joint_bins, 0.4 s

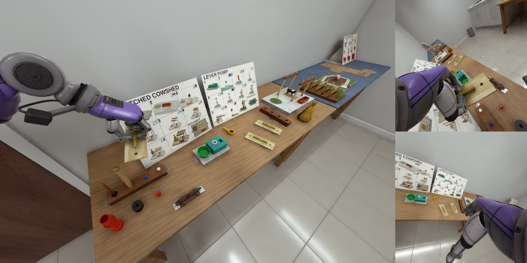R joints -4 83 91 121 102 -115 27, 274 -400 471, 0 0 -100, 100 0 0, 96, tips 15 -12 123, 21 106 124, 4 106 125, -13 107 122. L joints 126 72 -99 121 109 -56 -23, 416 181 260, 0 1 -100, -37 93 1, 1, tips 18 -34 106, 19 -56 108, 6 -44 65, -10 -42 58. Torso joints 459. Base. Head 0 45. Camera 155 0 548, 71 0 -70, 0 -100 0

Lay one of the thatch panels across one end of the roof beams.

127 127 127 129 128 129 128 255 128 128 128 128 128 128 128 128 128 128 128 128 122 73 129 119 108 144 169 0 128 128 128 128 128 128 128 128 128 128 128 128 129 128 128 128 128 128
